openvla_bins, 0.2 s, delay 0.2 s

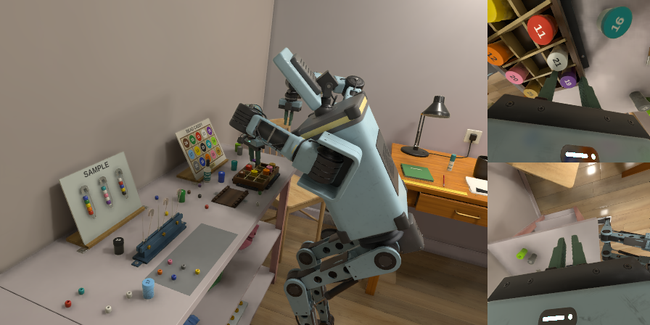R 230 -207 1862, -9 92 39, 92 22 -33, 13. L 53 -11 1695, 7 89 45, -53 -35 77, 41. Base. Camera 677, 8 -92 -38

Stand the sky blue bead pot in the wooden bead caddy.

128 128 128 128 128 128 30 129 121 125 128 128 128 98 128 128 128
